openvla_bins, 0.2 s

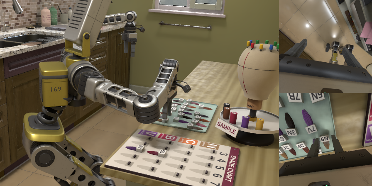R 116 91 1457, -5 95 30, -36 27 -89, 37. L -60 -233 1978, -5 95 31, 35 31 -89, 110. Base. Camera 568, 5 -95 -31

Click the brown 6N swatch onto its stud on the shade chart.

128 128 129 128 128 128 86 128 128 128 128 128 128 255 128 128 128
